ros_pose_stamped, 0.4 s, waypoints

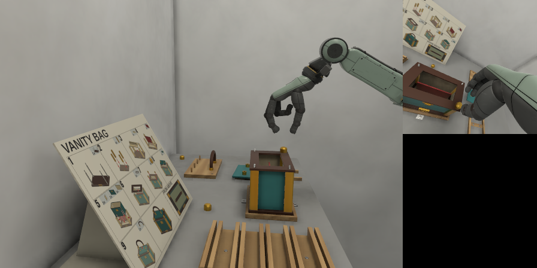R 673 -12 216, 1 0 -100, 97 -23 0, 32, tips 19 30 149, 30 82 150, 8 82 150, -13 48 80. Base. Camera 746 968 373, 19 -97 -18, -98 -19 -1
pose: {position: {x: 0.6731, y: -0.0123, z: 0.2161}, orientation: {x: 0.783, y: 0.622, z: 0.002, w: 0.002}}
gripper: {position: 0.0324}
thumb: {thumb_x: 0.0195, thumb_y: 0.0303, thumb_z: 0.1490}
index: {index_x: 0.0304, index_y: 0.0820, index_z: 0.1502}
middle: {middle_x: 0.0081, middle_y: 0.0816, middle_z: 0.1501}
ring: {ring_x: -0.0133, ring_y: 0.0482, ring_z: 0.0795}
base: {forward: 0.0000, left: 0.0000, turn_left: 0.000}

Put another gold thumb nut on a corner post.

pose: {position: {x: 0.6566, y: -0.1457, z: 0.1607}, orientation: {x: 0.785, y: 0.619, z: 0.002, w: -0.003}}
gripper: {position: 0.0327}
thumb: {thumb_x: 0.0197, thumb_y: 0.0303, thumb_z: 0.1490}
index: {index_x: 0.0304, index_y: 0.0818, index_z: 0.1502}
middle: {middle_x: 0.0081, middle_y: 0.0816, middle_z: 0.1502}
ring: {ring_x: -0.0132, ring_y: 0.0482, ring_z: 0.0796}
